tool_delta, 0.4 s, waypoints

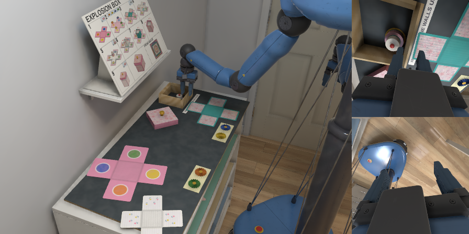R 837 915 1627, 0 100 0, 89 0 45, 94. L 64 928 1534, 0 100 0, 93 0 -36, 31. Base. Camera 1881, 1 58 82, 100 -1 0

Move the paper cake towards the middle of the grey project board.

R500500500 L501491496500500461503 B500500500
